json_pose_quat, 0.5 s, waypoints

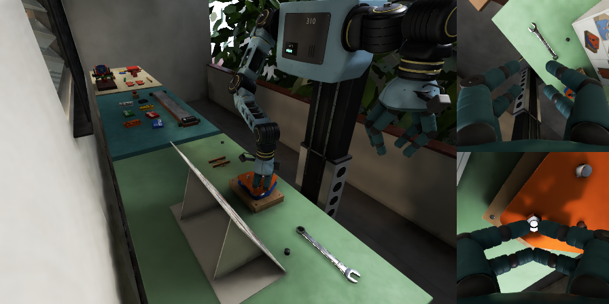R 314 93 63, 0 0 -100, -74 -67 0, 7, tips 19 -10 109, 19 13 109, -19 5 107, -19 -5 107. L 261 429 382, 0 0 -100, 79 -61 0, 30, tips 19 23 131, 19 -23 131, -19 -23 131, -19 23 131. Base. Camera 746 645 620, -41 -76 -50, -88 48 -2
{"right": {"position": [0.314, 0.093, 0.063], "rotation": [0.001, 0.915, -0.404, 0.002], "gripper": 0.007, "thumb": [0.019, -0.010, 0.109], "index": [0.019, 0.013, 0.109], "middle": [-0.019, 0.005, 0.107], "ring": [-0.019, -0.005, 0.107]}, "left": {"position": [0.261, 0.429, 0.382], "rotation": [0.001, -0.897, -0.443, -0.001], "gripper": 0.030, "thumb": [0.019, 0.023, 0.131], "index": [0.019, -0.023, 0.131], "middle": [-0.019, -0.023, 0.131], "ring": [-0.019, 0.023, 0.131]}, "base": [0.000, 0.000, 0.000]}

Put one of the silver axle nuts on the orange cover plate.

{"right": {"position": [0.335, 0.096, 0.061], "rotation": [0.002, 0.513, -0.858, -0.001], "gripper": 0.000, "thumb": [0.019, -0.002, 0.103], "index": [0.019, -0.001, 0.099], "middle": [-0.019, -0.003, 0.100], "ring": [-0.019, 0.003, 0.100]}, "left": {"position": [0.261, 0.430, 0.382], "ring": [-0.019, 0.022, 0.131]}}
